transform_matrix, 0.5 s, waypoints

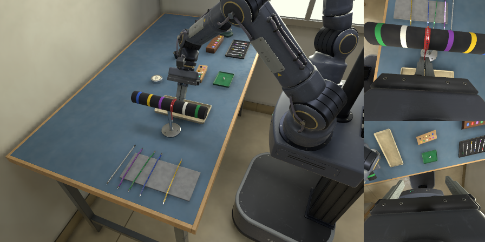R 437 -78 357, 0 0 -100, 0 -100 0, 110. L 490 228 112, -8 56 -83, 99 14 0, 3. Camera 110 818 709, 38 -60 -70, -87 -50 -5
right matrix: 1.000 0.002 -0.002 0.437 0.002 -1.000 -0.001 -0.078 -0.002 0.001 -1.000 0.357; gripper: 0.110
left matrix: -0.116 0.990 -0.077 0.490 0.820 0.139 0.555 0.228 0.560 0.001 -0.828 0.112; gripper: 0.003

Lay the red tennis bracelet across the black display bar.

left matrix: -0.110 0.991 -0.073 0.489 0.813 0.132 0.567 0.229 0.571 0.003 -0.821 0.109; gripper: 0.000
